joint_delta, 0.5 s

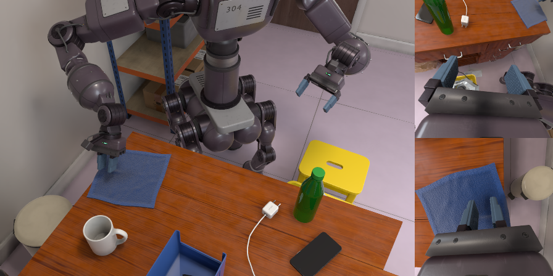R joints -15 71 7 115 -145 61 69, 454 -586 821, 41 -34 -84, -64 -77 0, 27. L joints 39 40 -19 126 -114 69 -9, 558 87 979, 31 -75 -58, -92 -40 3, 94. Torso joints 187. Camera 1264 -556 1760, -63 25 -73, 37 93 0

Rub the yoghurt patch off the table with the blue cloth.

R575462425429460477485500 L500499499498499499499500 T501
